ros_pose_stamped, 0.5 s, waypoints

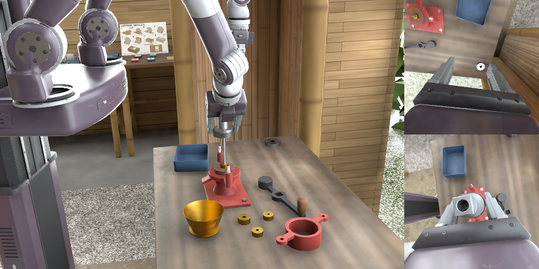R 411 55 200, -11 56 -82, 98 19 -1, 58. L 450 303 305, -5 0 -100, -15 99 0, 76. Base. Camera 453 -956 552, -9 93 -35, 100 8 -5
right_pose: {position: {x: 0.4108, y: 0.0553, z: 0.1996}, orientation: {x: -0.607, y: -0.737, z: -0.186, w: 0.231}}
right_gripper: {position: 0.0576}
left_pose: {position: {x: 0.4499, y: 0.3026, z: 0.3046}, orientation: {x: 0.077, y: -0.997, z: 0.000, w: 0.024}}
left_gripper: {position: 0.0760}
base: {forward: 0.0000, left: 0.0000, turn_left: 0.000}

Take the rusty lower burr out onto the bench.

right_pose: {position: {x: 0.3747, y: 0.0116, z: 0.2591}, orientation: {x: -0.607, y: -0.736, z: -0.189, w: 0.232}}
right_gripper: {position: 0.0466}
left_pose: {position: {x: 0.4259, y: 0.1983, z: 0.2277}, orientation: {x: 0.476, y: -0.867, z: 0.076, w: 0.126}}
base: {forward: -0.0002, left: 0.0000, turn_left: 0.000}
